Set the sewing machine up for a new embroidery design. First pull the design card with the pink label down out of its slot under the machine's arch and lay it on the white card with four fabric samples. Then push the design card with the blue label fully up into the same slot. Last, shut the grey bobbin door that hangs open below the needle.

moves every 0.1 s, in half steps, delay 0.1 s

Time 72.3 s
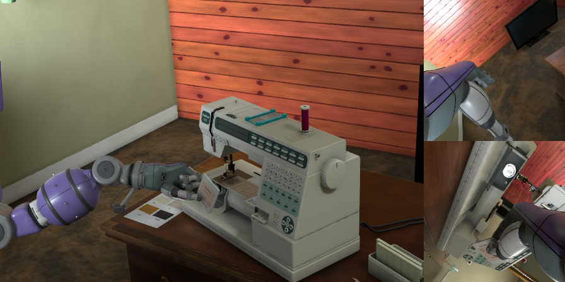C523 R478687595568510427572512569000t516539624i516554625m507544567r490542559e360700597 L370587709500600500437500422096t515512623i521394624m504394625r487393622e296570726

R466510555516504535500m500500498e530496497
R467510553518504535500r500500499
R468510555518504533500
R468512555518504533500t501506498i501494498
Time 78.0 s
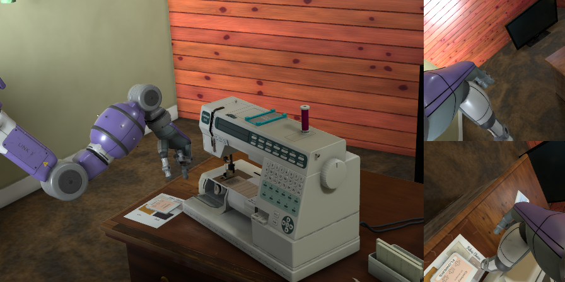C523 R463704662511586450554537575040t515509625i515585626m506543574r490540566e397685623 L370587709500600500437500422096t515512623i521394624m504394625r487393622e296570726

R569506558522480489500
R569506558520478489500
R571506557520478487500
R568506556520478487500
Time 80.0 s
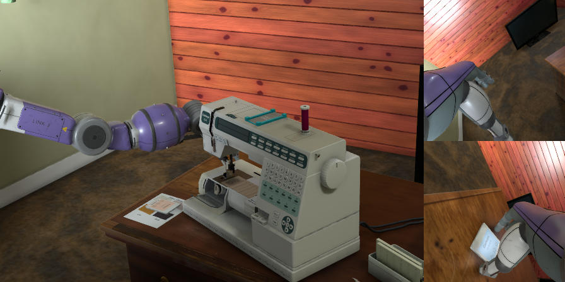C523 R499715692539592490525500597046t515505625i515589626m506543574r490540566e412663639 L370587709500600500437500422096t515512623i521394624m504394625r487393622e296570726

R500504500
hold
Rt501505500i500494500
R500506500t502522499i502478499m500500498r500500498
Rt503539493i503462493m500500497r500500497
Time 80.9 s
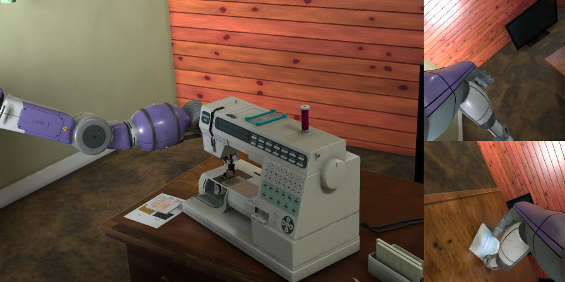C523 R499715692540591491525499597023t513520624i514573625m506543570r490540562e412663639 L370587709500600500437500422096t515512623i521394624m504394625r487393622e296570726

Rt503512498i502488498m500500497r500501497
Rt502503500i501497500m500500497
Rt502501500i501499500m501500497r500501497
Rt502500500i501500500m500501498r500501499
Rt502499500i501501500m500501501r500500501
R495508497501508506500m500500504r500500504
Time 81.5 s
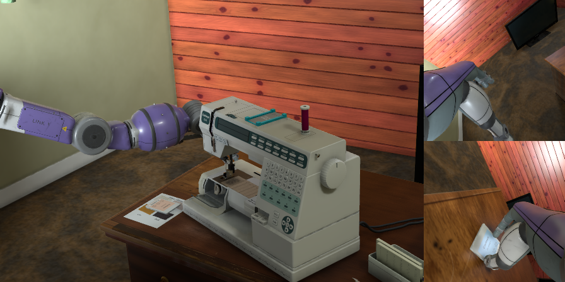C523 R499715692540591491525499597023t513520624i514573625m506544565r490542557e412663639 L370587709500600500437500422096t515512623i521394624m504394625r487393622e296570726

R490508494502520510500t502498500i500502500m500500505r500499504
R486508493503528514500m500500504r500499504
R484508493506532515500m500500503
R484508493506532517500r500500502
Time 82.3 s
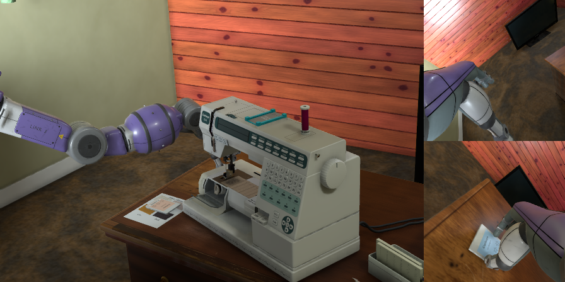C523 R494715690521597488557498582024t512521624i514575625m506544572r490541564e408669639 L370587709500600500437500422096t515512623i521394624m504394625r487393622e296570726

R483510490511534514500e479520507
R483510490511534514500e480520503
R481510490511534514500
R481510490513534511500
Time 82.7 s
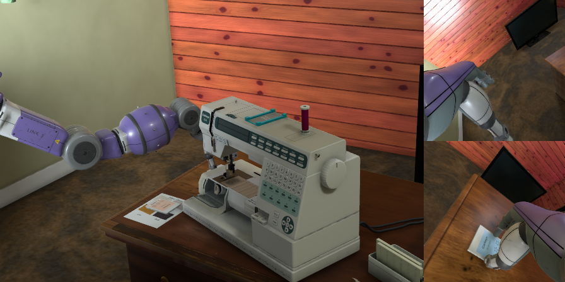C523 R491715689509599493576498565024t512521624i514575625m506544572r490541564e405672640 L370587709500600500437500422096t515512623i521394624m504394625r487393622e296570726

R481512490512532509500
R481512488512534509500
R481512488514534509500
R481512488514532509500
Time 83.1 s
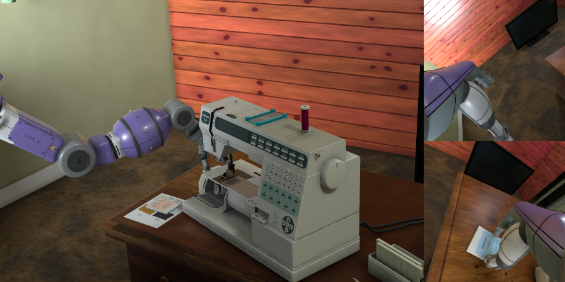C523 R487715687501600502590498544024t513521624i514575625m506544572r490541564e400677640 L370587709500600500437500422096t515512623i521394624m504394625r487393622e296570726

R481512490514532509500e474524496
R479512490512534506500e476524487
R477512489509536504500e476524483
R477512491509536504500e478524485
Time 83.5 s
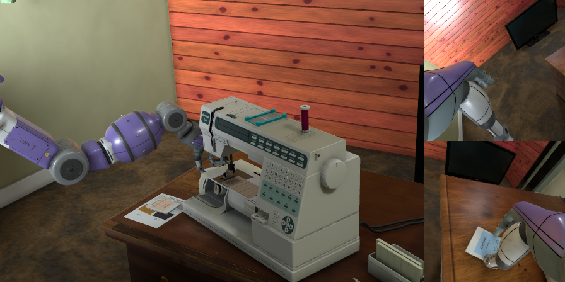C523 R483715685499599513598499521024t514521624i515575625m506544572r490541564e395682639 L370587709500600500437500422096t515512623i521394624m504394625r487393622e296570726

R477512491509536502500e478522487
R477512491506536501500e481518488
R475512491502538501500e484514491
R475512491500538502500e488510494
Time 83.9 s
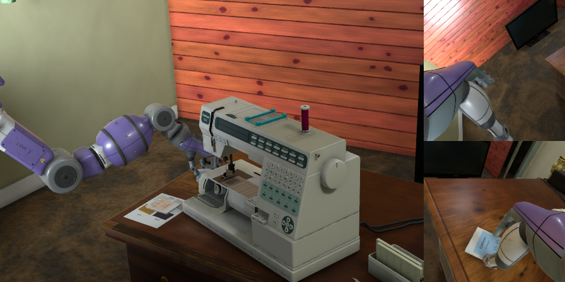C523 R479715684502598519600499494024t515521624i515575625m506544572r490541564e391686637 L370587709500600500437500422096t515512623i521394624m504394625r487393622e296570726

R478512493500538502500e491506496
R478512493499538502500e496504499
R477512491499536502500e498504500
R475512491499538502500e498502500
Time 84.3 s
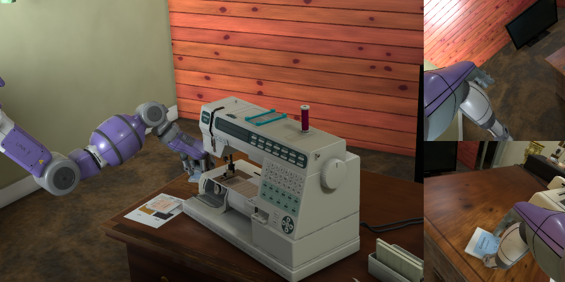C523 R475715682508598519595499467024t516521624i515575625m506544572r490541564e390687636 L370587709500600500437500422096t515512623i521394624m504394625r487393622e296570726

R475512491499538502500e500498502
R477512491499536502500e503496503
R477512491499538502500e505494505
R477512491499538502500e504494509
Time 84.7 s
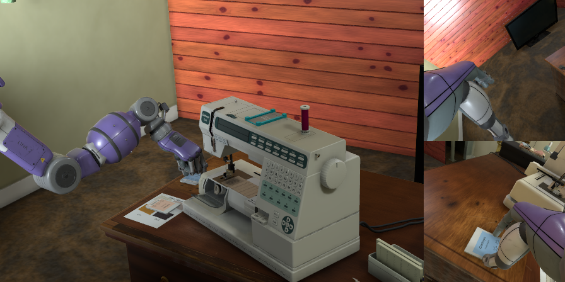C523 R470715681512598516582499443024t516520624i515575625m506544572r490541564e390687636 L370587709500600500437500422096t515512623i521394624m504394625r487393622e296570726

R475512491499534502500e497496513
R468512493501524504500
R462512494500514502500
R458512495499506502500
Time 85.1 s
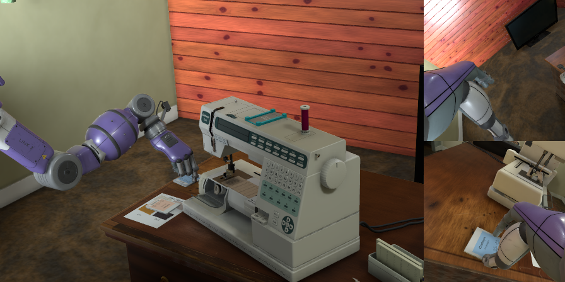C523 R466715679516598514567500426024t516520624i515574625m506544572r490541564e390686638 L370587709500600500437500422096t515512623i521394624m504394625r487393622e296570726

R458512495
R462512494
R468512495
R481512498
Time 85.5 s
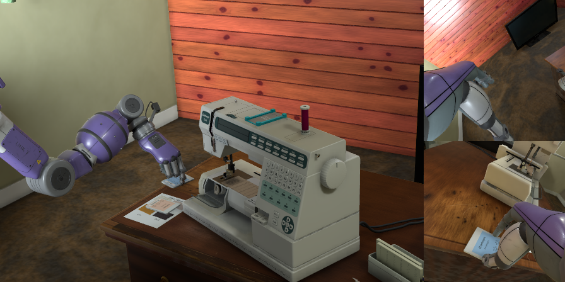C523 R458715678516598513565499424024t517520624i515574625m506544572r490541564e385689637 L370587709500600500437500422096t515512623i521394624m504394625r487393622e296570726

R492512500
hold
hold
R496510499501500506500
R496508499504500507500
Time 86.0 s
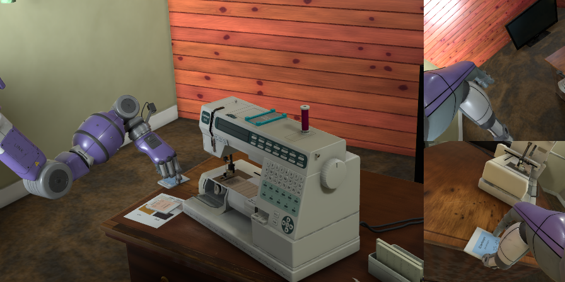C523 R456715678516598513565499424024t517520624i515575625m506544572r490541564e384690636 L370587709500600500437500422096t515512623i521394624m504394625r487393622e296570726

R498506500504500509500
R496502501504500509500
R494490501t499497500i500503501m500500502r500500502
R495478503500500500500t499494500i500507501
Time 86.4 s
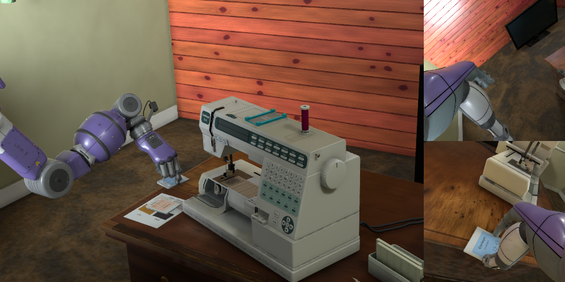C523 R455714678511598515565504424024t516520625i515574625m506544572r490541564e384690637 L370587709500600500437500422096t515512623i521394624m504394625r487393622e296570726

R497472503
R497476503500502498500t500496500i500503500
R499486502
hold
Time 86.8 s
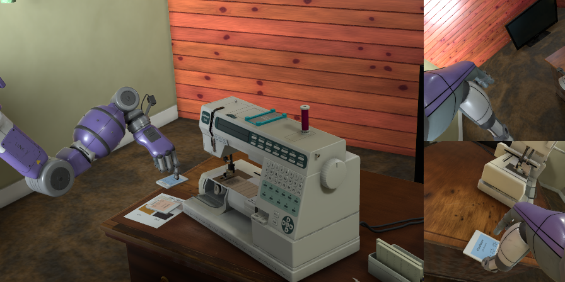C523 R454709678512598515565504424033t515514625i515581626m506544574r490541566e385689638 L370587709500600500437500422096t515512623i521394624m504394625r487393622e296570726

hold
R496500501493490504500t500504500i500497500
R495500503487480507500t500510500i500492500
R493500506484474510500t500513500i500488500
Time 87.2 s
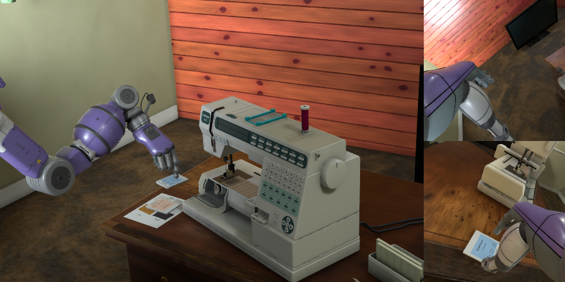C523 R454709679511599514567503426033t515514625i515580626m506544574r490541566e385689638 L370587709500600500437500422096t515512623i521394624m504394625r487393622e296570726

R494500508480472511500t500512500i500487500
R494500508480470513500t500501500i500496500
R491500506480470513500t501512497i502487497m500500499r500500499
R491500506480470513500t500502500i500496500m500499500r500499500
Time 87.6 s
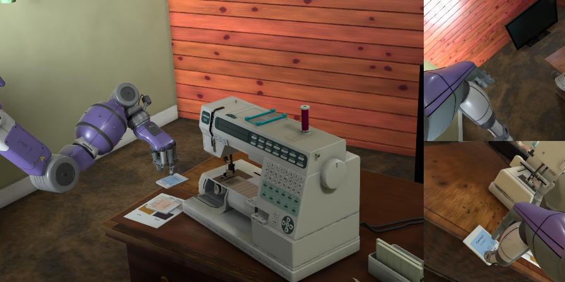C523 R452709680500600501581500441013t515527625i515567626m506544574r490541566e388687638 L370587709500600500437500422096t515512623i521394624m504394625r487393622e296570726

R492500508480470513500t500503500i500497500e519490495
R491500506480470511500t500507498i500493498m500500499r500500499
R489502507478468513500t502523492i504477491m500500497r500500497
R490500509480468513500t500501500i500498500m500501500r501500500
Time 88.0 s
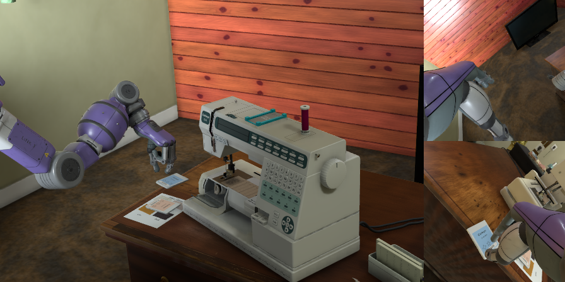C523 R450709680493599485592500461004t515532624i516560625m506543574r490540566e392685637 L370587709500600500437500422096t515512623i521394624m504394625r487393622e296570726

R490500509480470513500t499492503i498510503m500500502
R489502507480470513500r500500502
R489502507480470513500
R490500509480470513500
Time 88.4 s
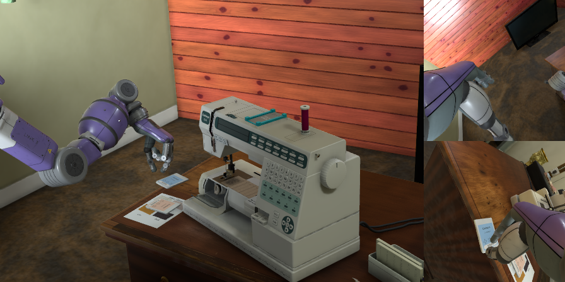C523 R447709681489594468598506483004t515533624i516560625m506543574r490540566e394683638 L370587709500600500437500422096t515512623i521394624m504394625r487393622e296570726

R492500508480470511500
R489502507480470511500
R489502507480470513500
R489502507480470513500
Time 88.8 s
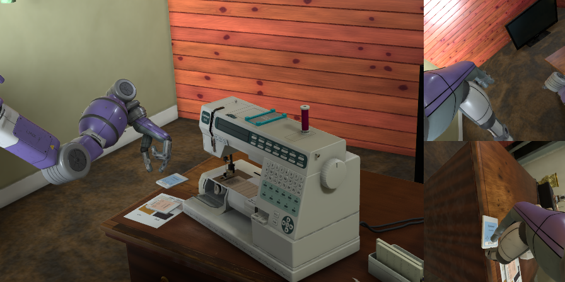C523 R445709682490587451599514504006t515532624i515562625m506543575r490540566e396682639 L370587709500600500437500422096t515512623i521394624m504394625r487393622e296570726

R491504506480472513500
R491504506478470513500
R491504506480470513500
R491504506480470513500
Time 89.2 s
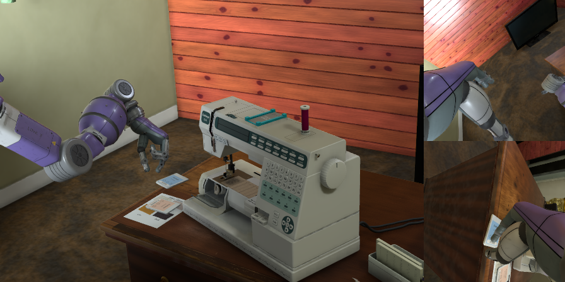C523 R443709683495577436594526523006t515532625i515562625m506543575r490540566e397680640 L370587709500600500437500422096t515512623i521394624m504394625r487393622e296570726

R493504506478470513500
R493506506478472513500
R495506503480472513500
R495506503480470513500
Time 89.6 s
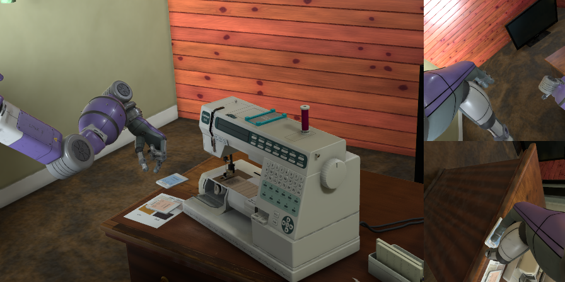C523 R442710684503566425584540538006t515532625i515562625m506543575r490540566e398678642 L370587709500600500437500422096t515512623i521394624m504394625r487393622e296570726

R495508503478470513500
R495508503478472513500
R495508503480472511500
R497508503480472511500
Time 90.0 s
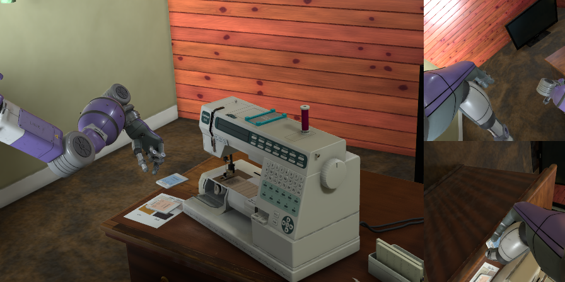C523 R441711684515554417569555547006t515532624i515562625m506543575r490540566e399677643 L370587709500600500437500422096t515512623i521394624m504394625r487393622e296570726

R497508503478472513500
R499508502476472514500
R498510500478472513500
R498508500478472513500
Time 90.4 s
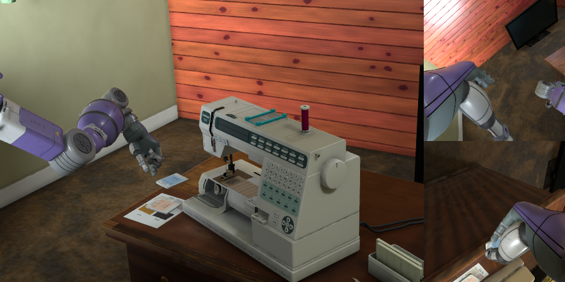C523 R441712685529541414552569550006t515532625i515562625m506543575r490540566e399676644 L370587709500600500437500422096t515512623i521394624m504394625r487393622e296570726

R498508500478472513500
R496508501478470513500
R498510500478472511500
R498510500478472511500
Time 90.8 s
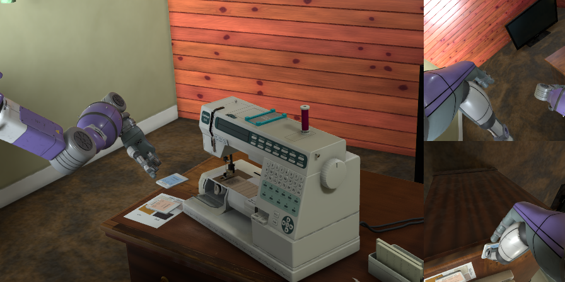C523 R441713685544531416534581547006t515532625i515562625m506543575r490540566e399676644 L370587709500600500437500422096t515512623i521394624m504394625r487393622e296570726

R496508499478472513500
R498508499478472513500
R498508499478472513500
R499508496478472513500
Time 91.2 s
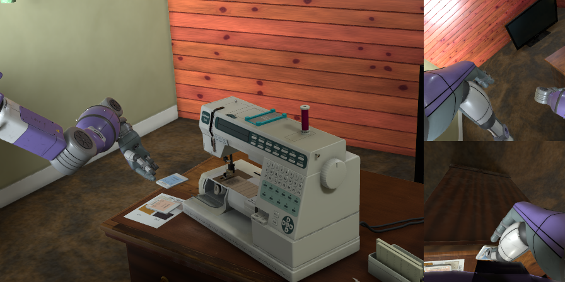C523 R441715685559522422516591538006t515532625i515562625m506543575r490540566e399676644 L370587709500600500437500422096t515512623i521394624m504394625r487393622e296570726

R503510495478472513500
R506510492478472511500
R508508490478472511500
R509508488480474513500
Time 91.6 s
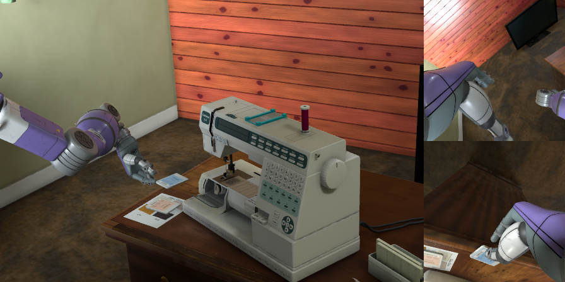C523 R442717685573516433500597524006t515532625i515562625m506543575r490540566e400676642 L370587709500600500437500422096t515512623i521394624m504394625r487393622e296570726

R510506489484480510500
R506504492491488506500
hold
R500500500500500500500
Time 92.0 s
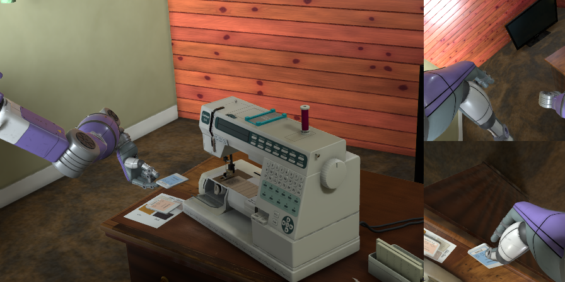C523 R444718683581515443490599512006t515532625i515562625m506543575r490540566e402676639 L370587709500600500437500422096t515512623i521394624m504394625r487393622e296570726

hold
R502500500
R507500496
R511500493
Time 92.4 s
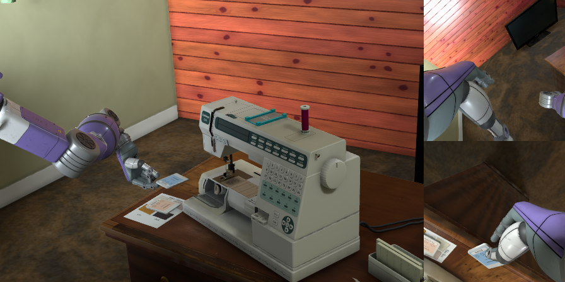C523 R444718683581515444490599512006t515532625i515562625m506543575r490540566e402676639 L370587709500600500437500422096t515512623i521394624m504394625r487393622e296570726

R514498491500502500500
R516498488
R516500488
R514500491
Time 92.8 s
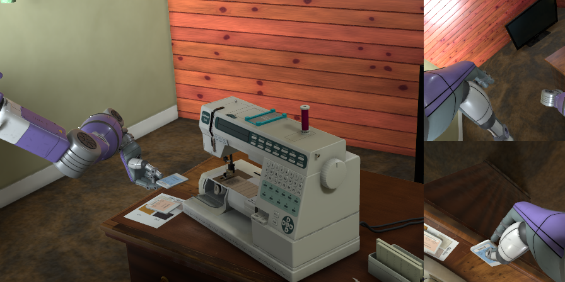C523 R447718681581515443490599512006t515532625i515562625m506543575r490540566e403675638 L370587709500600500437500422096t515512623i521394624m504394625r487393622e296570726

R509500494e507492496
Re506494501
hold
hold
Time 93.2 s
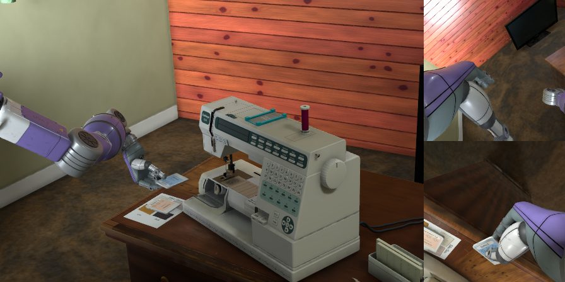C523 R449718680581515443490599512006t515532625i515562625m506543575r490540566e405674637 L370587709500600500437500422096t515512623i521394624m504394625r487393622e296570726

Rt500504500i500498500
Rt500506500i500496500
hold
Rt500505500i500495500
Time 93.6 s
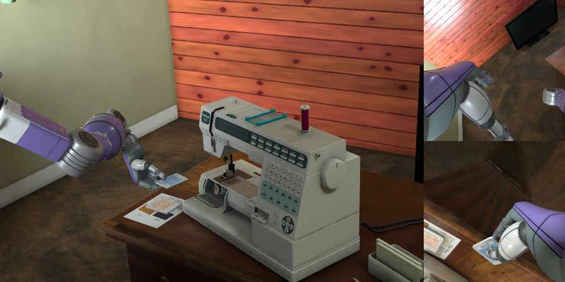C523 R449718680581515443490599512002t515535625i515561625m506543575r490540566e405674636 L370587709500600500437500422096t515512623i521394624m504394625r487393622e296570726

Rt500505500i500495500
Rt500505500i501495500
Rt500500499i501493500
Rt501503499i501496499
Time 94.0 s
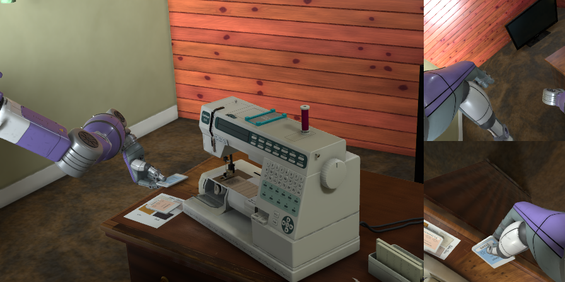C523 R449718680581515443490599512000t515539625i516557626m506543575r490540566e405674637 L370587709500600500437500422096t515512623i521394624m504394625r487393622e296570726

Rt501508497i501493497m500500498r500500499
Rt501514496i502490496m500500497r500500497
Rm500500497
R502498500t501511496m500500497r500500497
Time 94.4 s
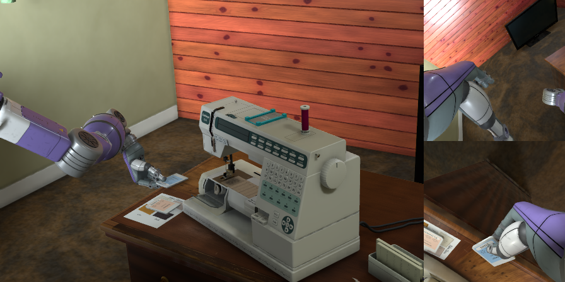C523 R449718680581515443490599512000t515540624i516555626m506543573r490540565e405674637 L370587709500600500437500422096t515512623i521394624m504394625r487393622e296570726

R500488500m500500497r500500497
R500472498501500498500i501489496m500500497
R497454486506502490500m500500497r500500497
R495446470511502485500
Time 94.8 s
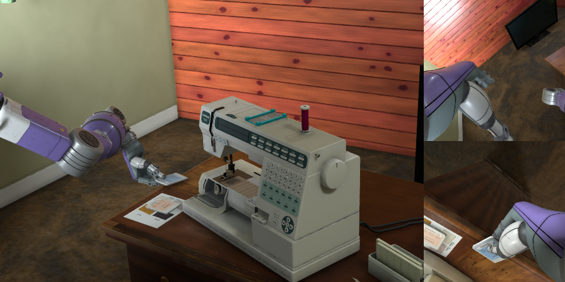C523 R449715680581515443491599512000t515541624i516556626m507544569r490540561e406674636 L370587709500600500437500422096t515512623i521394624m504394625r487393622e296570726

R495452454515500478500t502510497m500500497r500501497
R498464445520502473500
R496472439522502470500m500500497r500501498
R498474439523502468500
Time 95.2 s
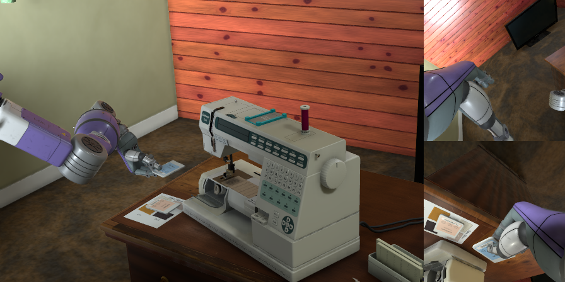C523 R448705671582509444506597524000t515541624i516555626m507544566r490541558e410673623 L370587709500600500437500422096t515512623i521394624m504394625r487393622e296570726

R498474439523502468500
R498472439522502470500m500501498r500501499
R498472439522502470500
R498474439522502470500
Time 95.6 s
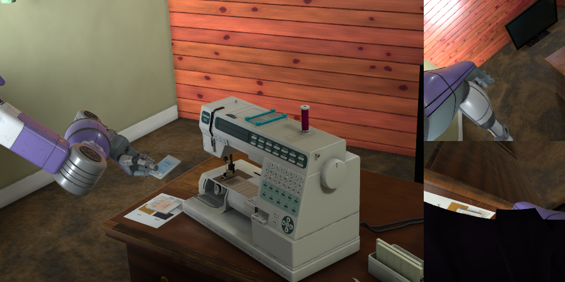C523 R447698657583499444528587540000t515541624i516555626m507544564r490542557e411672605 L370587709500600500437500422096t515512623i521394624m504394625r487393622e296570726

R498474439522502470500
R500472438521502468500
R502474438523502468500
R506476439522502470500
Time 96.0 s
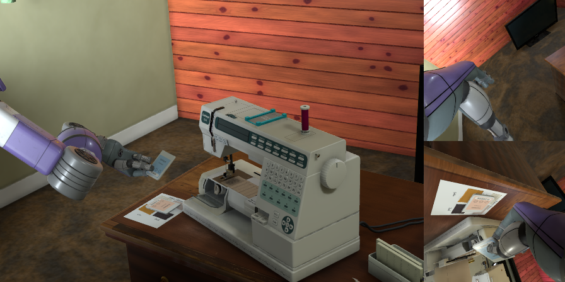C523 R447692644581490442547570553000t515541624i516555626m507545563r490542556e412666590 L370587709500600500437500422096t515512623i521394624m504394625r487393622e296570726

R516476435522502470500
R527476430522502470500
R544482424520502473500
R559488425519502475500
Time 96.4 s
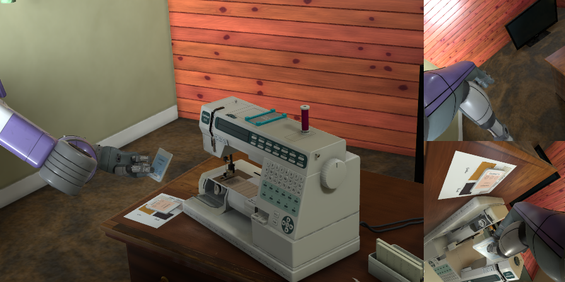C523 R450686629577482439561548563000t515541624i516555626m507545563r490542556e412656577 L370587709500600500437500422096t515512623i521394624m504394625r487393622e296570726

R572492428517502477500
R578494429516502480500
R580496430514500482500
R580498430514500482500
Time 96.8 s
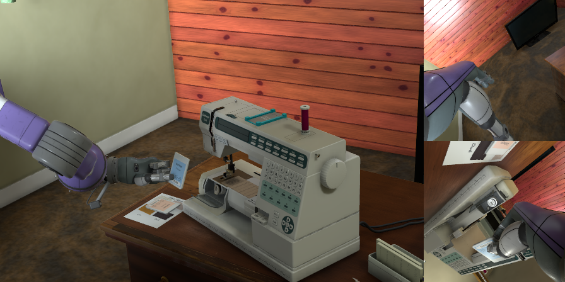C523 R464684613573477435569528567000t515541624i516555626m507545563r490542556e413642570 L370587709500600500437500422096t515512623i521394624m504394625r487393622e296570726

R579498432514502482500
R579496432514502482500
R573496436513500485500
R568496441511500487500
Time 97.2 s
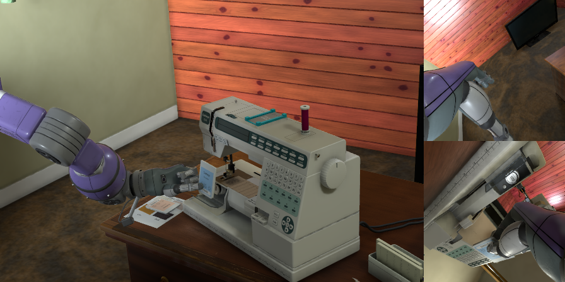C523 R481683597569474432572511569000t515541624i516555626m507545563r490542556e413635568 L370587709500600500437500422096t515512623i521394624m504394625r487393622e296570726

R550498458510500489500
R531500474506500492500
R514500489
hold
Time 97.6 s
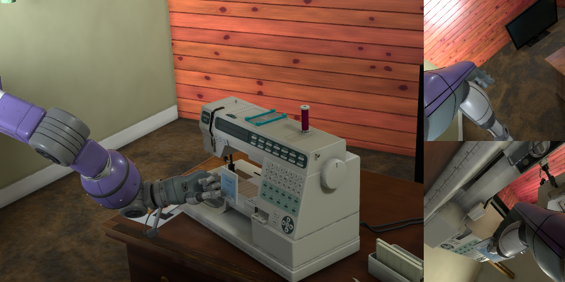C523 R492682587566472431572500569000t515541624i516555626m507545563r490542556e413636568 L370587709500600500437500422096t515512623i521394624m504394625r487393622e296570726

hold
hold
R507502504
R515502511
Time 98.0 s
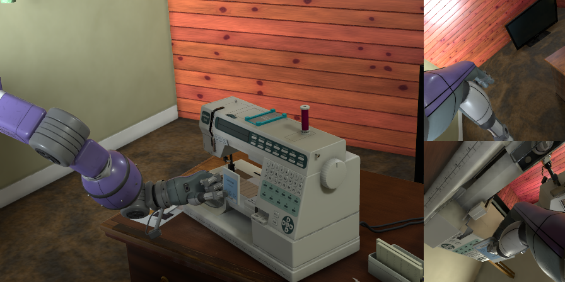C523 R493682587566472431572500569000t515541624i516555626m507545563r490542556e413636568 L370587709500600500437500422096t515512623i521394624m504394625r487393622e296570726

R525504519
R533506525
R535506527500498502500e504524516
R535504527
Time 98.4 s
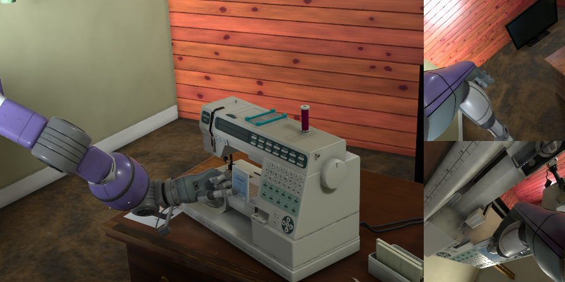C523 R499683591566472430572500569000t515541624i516555626m507545563r490542556e413641569 L370587709500600500437500422096t515512623i521394624m504394625r487393622e296570726

R535502525
R535506525
R529504520
R520502516
